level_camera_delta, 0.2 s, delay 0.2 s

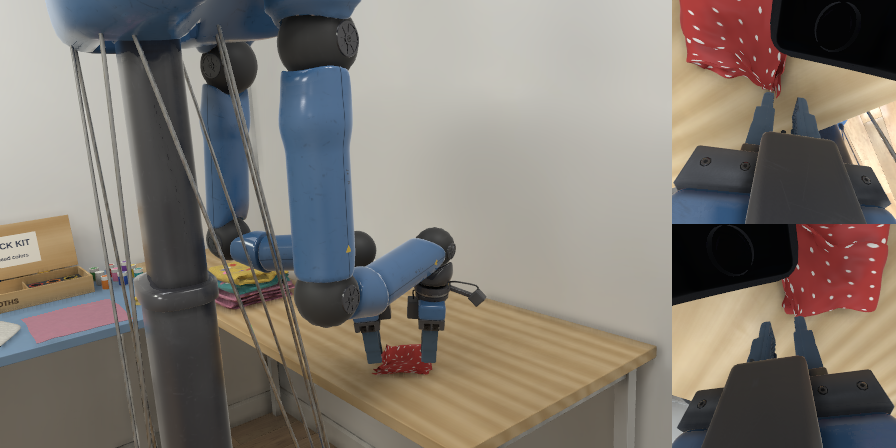R 148 515 1167, -8 99 11, 11 -11 99, 25. L 41 514 1179, 10 99 10, -11 11 -99, 24. Base. Camera 1368, -1 20 98, 100 7 0

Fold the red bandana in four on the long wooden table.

R504498496499514501500 L499498515500514501501 B500500500
